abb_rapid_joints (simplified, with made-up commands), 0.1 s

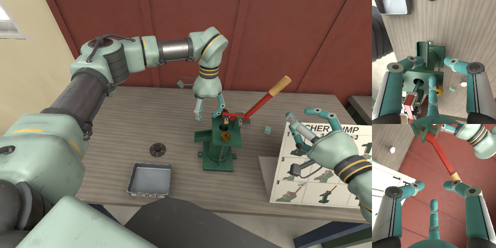R joints 71 55 -93 132 -6 -45 104, 529 -89 316, 77 63 -12, 9 8 99, 46, tips 0 -31 147, 27 15 146, -27 16 146. L joints 87 31 -90 79 -120 111 65, 549 179 204, -13 -6 -99, 60 79 -12, 49, tips 0 32 146, 28 -16 147, -27 -20 147. Torso joints 458. Base. Head 26 48. Camera 95 34 672, 60 29 -74, 44 -90 0
T_ROB_R: MoveAbsJ [71.3,55.3,-93.2,131.8,-6.5,-44.7,103.6], v10, fine, tool0;
T_ROB_R: g_MoveTo 46.1;
T_ROB_R: Set_thumb [0.0,-31.0,146.9];
T_ROB_R: Set_index [27.0,15.3,146.2];
T_ROB_R: Set_middle [-26.8,15.5,146.4];
T_ROB_L: MoveAbsJ [87.5,31.2,-89.9,79.4,-120.3,110.6,64.6], v10, fine, tool0;
T_ROB_L: g_MoveTo 48.9;
T_ROB_L: Set_thumb [0.0,32.0,146.4];
T_ROB_L: Set_index [27.7,-16.0,146.7];
T_ROB_L: Set_middle [-26.9,-19.7,146.5];
Set_torso [458.1];
Set_base [0.0,0.0,0.0];
Set_head [26.0,48.0];

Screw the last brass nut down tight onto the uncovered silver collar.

T_ROB_R: MoveAbsJ [71.2,55.4,-93.1,131.4,-6.7,-44.2,103.7], v20, fine, tool0;
T_ROB_R: g_MoveTo 46.4;
T_ROB_R: Set_thumb [0.0,-31.0,147.0];
T_ROB_R: Set_index [27.0,15.2,146.2];
T_ROB_R: Set_middle [-26.9,15.5,146.6];
T_ROB_L: MoveAbsJ [88.2,24.8,-91.3,67.2,-119.4,110.7,58.7], v500, fine, tool0;
T_ROB_L: g_MoveTo 46.2;
T_ROB_L: Set_thumb [0.0,32.0,145.7];
T_ROB_L: Set_index [27.6,-15.8,146.8];
T_ROB_L: Set_middle [-25.4,-14.1,145.9];
Set_base [-0.1,0.2,0.0];
